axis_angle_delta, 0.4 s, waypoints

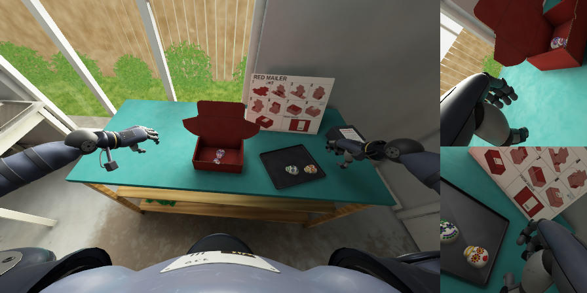R 466 -483 914, 0 1 -100, 98 17 0, 31, tips 16 15 108, 16 79 108, 6 43 74, -10 40 66, -21 39 59. L 502 298 955, 31 -3 -95, -61 76 -22, 47, tips 15 -16 125, 21 -78 125, 4 -78 126, -13 -78 121, -27 -80 109. Base. Head 0 53. Camera 125 0 1448, 61 0 -80, 0 -100 0

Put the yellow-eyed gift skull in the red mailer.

right position: 0.9 3.6 -7.9; rotation: -0.01 0.00 -1.00 11.0; gripper: 3.0; thumb: 0.0 0.1 0.0; index: 0.0 0.0 0.0; middle: 0.0 0.0 0.0; ring: 0.0 0.0 0.0; little: 0.0 0.0 -0.1
left position: 0.0 0.0 0.0; gripper: 4.7; thumb: 0.0 0.0 0.0; index: 0.0 0.0 0.0; middle: 0.0 0.0 0.0; ring: 0.0 0.0 0.0; little: 0.0 0.0 0.0
base: 0.0 0.0 0.0
